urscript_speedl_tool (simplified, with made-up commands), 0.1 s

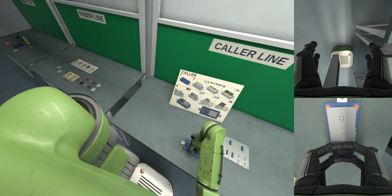R 298 710 180, 1 100 2, -52 2 -85, 0, tips 18 -6 128, 18 4 128, -18 5 128, -18 -6 128. L -491 655 262, 0 100 0, 61 0 79, 126, tips 18 74 147, 18 -74 147, -18 -74 147, -18 74 147. Base. Camera 750, 0 78 63, 100 0 0

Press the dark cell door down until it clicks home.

right: speedl(in_tool([-0.005, -0.010, -0.089, 0.00, 0.00, 0.00]), a=5)
right: rq_move(254)
right: set_thumb([-0.002, -0.026, 0.039])
right: set_index([0.000, 0.033, 0.066])
right: set_middle([0.000, 0.028, 0.066])
right: set_ring([0.000, -0.023, 0.057])
left: speedl(in_tool([0.000, 0.000, 0.000, 0.00, 0.00, 0.00]), a=5)
left: rq_move(0)
left: set_thumb([0.000, 0.000, 0.000])
left: set_index([0.000, 0.000, 0.000])
left: set_middle([0.000, 0.000, 0.000])
left: set_ring([0.000, 0.000, 0.000])
set_base([0.000, 0.000, 0.00])
